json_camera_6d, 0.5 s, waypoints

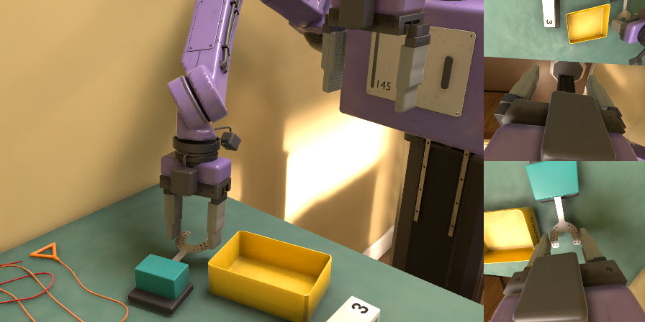R -73 112 762, -6 96 28, -92 -16 35, 59. L 151 -86 598, 0 91 41, -66 -31 68, 94. Camera 463, 0 -91 -41
{"right": {"position": [-0.073, 0.112, 0.762], "rotation": [-0.385, 0.241, -0.891, -0.921, -0.159, 0.355], "gripper": 0.059}, "left": {"position": [0.151, -0.086, 0.598], "rotation": [-0.750, 0.275, -0.601, -0.661, -0.309, 0.684], "gripper": 0.094}}

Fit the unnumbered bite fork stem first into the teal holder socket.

{"right": {"position": [-0.075, 0.113, 0.758], "rotation": [-0.384, 0.239, -0.892, -0.922, -0.158, 0.354], "gripper": 0.054}, "left": {"position": [0.151, -0.086, 0.598], "rotation": [-0.750, 0.275, -0.601, -0.661, -0.309, 0.684], "gripper": 0.094}}
